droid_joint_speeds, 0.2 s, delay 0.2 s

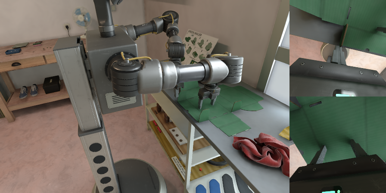R joints 86 6 -104 77 -69 1 68, 544 -33 16, -1 12 -99, 100 6 0, 77. L joints 100 7 -117 120 -65 -7 26, 404 81 53, 7 1 -100, 9 -100 -1, 0. Torso joints 728. Base. Camera -10 -798 654, 20 83 -53, 96 -28 -7

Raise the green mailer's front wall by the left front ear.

[0.00, 0.01, 0.00, 0.02, 0.00, -0.01, 0.01, 0.30, 0.08, 0.09, 0.04, -0.32, 0.00, 0.25, -0.36, 1.00, 0.000, 0.000, 0.000, 0.00]
